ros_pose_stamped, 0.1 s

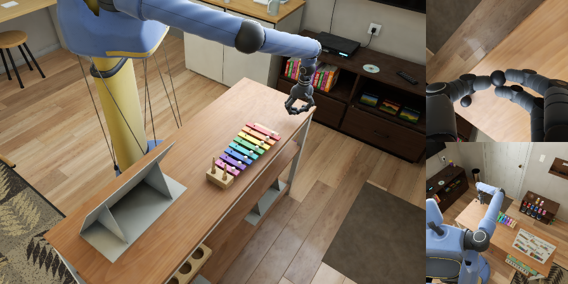R 898 -63 52, 1 -1 -100, -95 -31 0, 12, tips 0 -21 158, 15 21 160, -15 7 159. Base. Camera 701 -1465 1131, -13 71 -70, 98 18 1
pose: {position: {x: 0.8982, y: -0.0635, z: 0.0516}, orientation: {x: 0.809, y: -0.588, z: 0.006, w: 0.003}}
gripper: {position: 0.0121}
thumb: {thumb_x: 0.0000, thumb_y: -0.0206, thumb_z: 0.1581}
index: {index_x: 0.0152, index_y: 0.0212, index_z: 0.1602}
middle: {middle_x: -0.0152, middle_y: 0.0068, middle_z: 0.1587}
base: {forward: 0.0000, left: 0.0000, turn_left: 0.000}

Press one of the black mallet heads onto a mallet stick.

pose: {position: {x: 0.8724, y: -0.1070, z: 0.0722}, orientation: {x: 0.809, y: -0.588, z: 0.002, w: 0.004}}
gripper: {position: 0.0000}
thumb: {thumb_x: 0.0000, thumb_y: -0.0121, thumb_z: 0.1541}
index: {index_x: 0.0152, index_y: 0.0116, index_z: 0.1567}
middle: {middle_x: -0.0152, middle_y: 0.0037, middle_z: 0.1573}
base: {forward: 0.0000, left: 0.0000, turn_left: 0.001}
